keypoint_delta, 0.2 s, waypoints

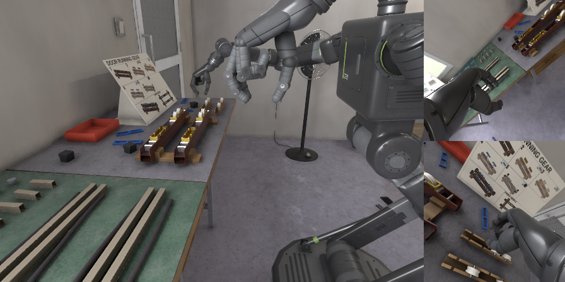R -58 250 1201, -2 100 0, -99 -2 15, 24, tips 15 27 124, 24 66 125, 6 66 125, -10 40 66, -21 39 60. L 75 90 403, 0 100 1, 95 0 -32, 33, tips 15 -23 124, 24 -71 125, 6 -71 125, -10 -40 66, -22 -39 60. Base. Camera 1196, -1 38 92, 100 3 0

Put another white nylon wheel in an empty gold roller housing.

R517505547506500498497501501t500500500i500500500m500499500r500500500l500500500 L500500500505500499496500502t500501500i500500500m500499500r500500500l500500500 B500500500
